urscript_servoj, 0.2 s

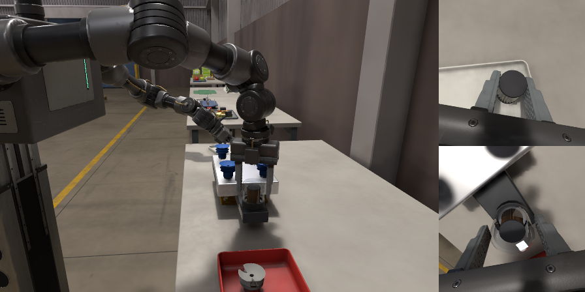R joints 99 0 -120 62 -66 22 -105, 624 -83 110, 0 1 -100, 98 -20 0, 63. L joints 18 63 -34 105 -23 -44 -93, 576 485 43, 75 13 -64, 17 -99 0, 33. Torso joints 755. Camera 603 -763 421, -9 95 -29, 100 9 -1
servoj([1.7266, 0.0057, -2.0999, 1.0784, -1.1580, 0.3836, -1.8288]) # right
rq_move(109) # right
servoj([0.3057, 1.0967, -0.5906, 1.8341, -0.3965, -0.7718, -1.6287]) # left
rq_move(179) # left
set_torso([0.755])

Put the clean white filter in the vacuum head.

servoj([1.6823, 0.0145, -1.9941, 1.0299, -1.2541, 0.3135, -1.3838]) # right
servoj([0.3068, 1.0973, -0.5898, 1.8339, -0.3996, -0.7713, -1.6269]) # left
rq_move(202) # left
